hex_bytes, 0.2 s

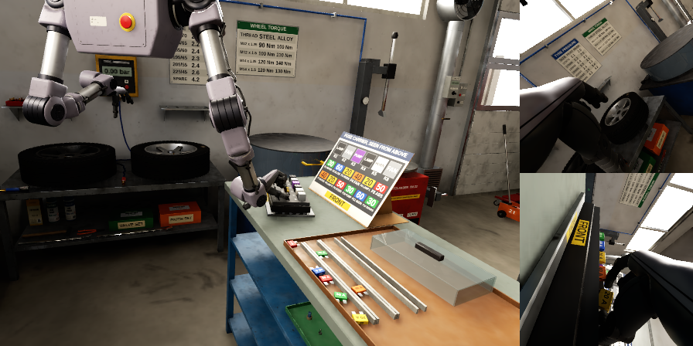R 138 435 1204, 93 35 15, -2 -34 94, 22, tips 15 20 109, 23 68 108, 5 45 64, -12 42 57, -28 40 52. L -617 198 1540, 0 88 48, -25 46 -85, 96, tips 15 12 123, 26 -105 124, 5 -106 125, -16 -106 122, -40 -102 103. Base. Camera 508, 2 29 96, 100 -5 0

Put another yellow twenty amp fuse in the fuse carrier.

7F8802800800800800BAF8058237F38018108078007F68318017F88288027F9826800800800800800800000800800800800800800800800800800800800800800800800800800
